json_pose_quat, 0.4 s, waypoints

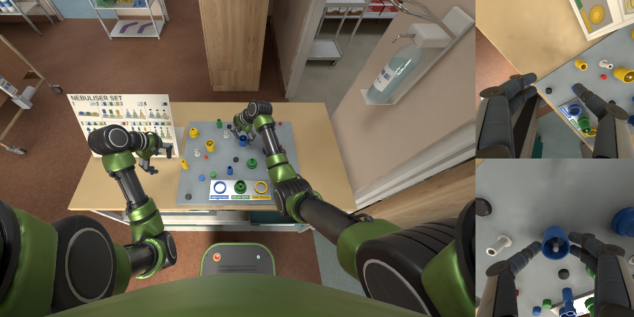R 645 -25 871, -1 -2 -100, -45 -89 3, 41, tips 0 -29 145, 12 29 146, -12 29 146. L 445 294 997, 0 0 -100, 77 -64 0, 56, tips 0 37 145, 12 -36 147, -12 -36 147. Base. Head 0 60. Camera 101 1 1631, 50 0 -87, 0 -100 0
{"right": {"position": [0.645, -0.025, 0.871], "rotation": [0.012, 0.973, -0.232, -0.004], "gripper": 0.041, "thumb": [0.000, -0.029, 0.145], "index": [0.012, 0.029, 0.146], "middle": [-0.012, 0.029, 0.146]}, "left": {"position": [0.445, 0.294, 0.997], "rotation": [0.002, 0.906, 0.424, 0.000], "gripper": 0.056, "thumb": [0.000, 0.037, 0.145], "index": [0.012, -0.036, 0.147], "middle": [-0.012, -0.036, 0.147]}, "base": [0.000, 0.000, 0.000], "head": [0.000, 1.050]}

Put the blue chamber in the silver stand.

{"right": {"position": [0.645, -0.025, 0.870], "gripper": 0.020, "thumb": [0.000, -0.017, 0.143], "index": [0.012, 0.020, 0.145], "middle": [-0.012, 0.020, 0.145]}, "left": {"position": [0.445, 0.293, 0.998], "thumb": [0.000, 0.037, 0.146]}, "head": [-0.016, 1.051]}
